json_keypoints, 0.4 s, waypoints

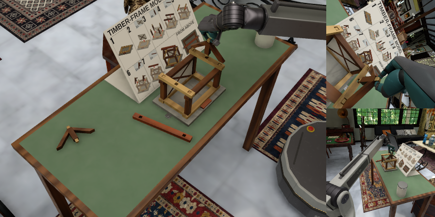R 773 360 259, -10 -36 -93, 97 -24 -1, 0, tips 16 38 122, 16 61 122, 7 33 75, -8 30 68, -17 31 61. Base. Camera 469 1438 1188, 27 -57 -78, -90 -43 0
{"arm": {"points": [784.3, 403.1, 370.7, 762.8, 362.5, 259.4, 782.2, 357.6, 259.2], "thumb": [15.6, 38.0, 121.7], "index": [15.9, 61.0, 122.0], "middle": [7.1, 33.3, 75.4], "ring": [-7.7, 29.9, 68.0], "little": [-17.4, 30.5, 61.2]}, "base": [0.0, 0.0, 0.000]}

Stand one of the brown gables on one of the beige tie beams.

{"arm": {"points": [785.5, 405.7, 365.3, 763.3, 364.6, 254.4, 782.6, 359.5, 254.2], "thumb": [15.9, 44.3, 119.6], "index": [16.2, 56.4, 121.0], "middle": [7.1, 33.0, 74.8], "ring": [-8.0, 29.9, 66.4], "little": [-16.6, 30.6, 62.1]}, "base": [0.0, 0.1, 0.000]}
